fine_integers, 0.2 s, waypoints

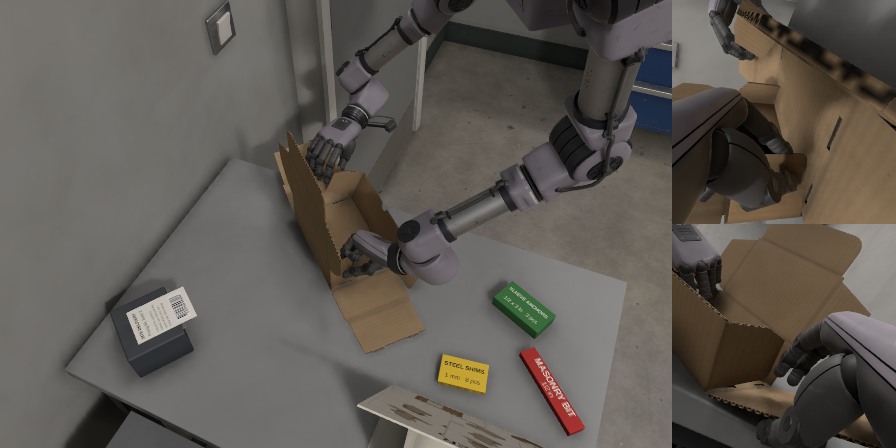R 293 -203 39, 46 46 -76, 53 54 65, 43, tips 16 16 125, 23 74 125, 5 75 125, -13 75 122, -34 75 109. L 311 49 23, 71 -1 -70, -11 99 -13, 0, tips 12 -39 124, 21 -54 126, 5 -50 124, -12 -44 56, -28 -41 51. Base. Camera 424 706 1012, -9 -62 -78, -98 21 -5
29347,-20304,3861,10345,25188,9273,4345,1582,1613,12476,2296,7442,12533,500,7474,12529,-1325,7466,12177,-3402,7543,10938,31076,4854,2314,-1923,23466,-980,0,1151,-3891,12357,2105,-5442,12565,500,-4968,12395,-1187,-4398,5617,-2784,-4056,5056,0,0,0

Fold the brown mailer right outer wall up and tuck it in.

29213,-19371,5628,9246,25860,9504,4637,1426,1451,12371,2298,7810,12533,500,7838,12529,-1326,7834,12177,-3439,7780,10938,30392,4803,831,-1723,23765,-1136,40,2063,-7587,10389,1895,-3238,11483,500,-3383,11387,-1164,-4253,5610,-2741,-3971,5142,-16,39,-3
